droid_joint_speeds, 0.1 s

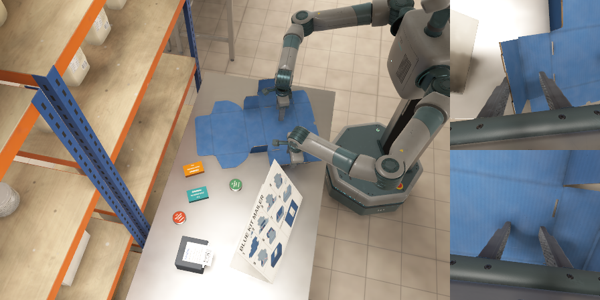R joints 78 16 -88 85 -101 87 -109, 633 -20 15, 0 0 -100, -2 -100 0, 60. L joints 89 49 -95 92 -83 77 -139, 644 281 81, 0 -19 -98, -2 -98 19, 60. Torso joints 685. Base. Camera 959 1125 1626, -2 -52 -86, -99 11 -5

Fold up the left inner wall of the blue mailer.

[0.00, 0.00, 0.00, 0.00, 0.00, 0.00, 0.00, 0.53, -0.07, -0.22, 0.00, 0.07, -0.11, -0.09, 0.29, 0.53, 0.000, 0.000, 0.000, 0.00]
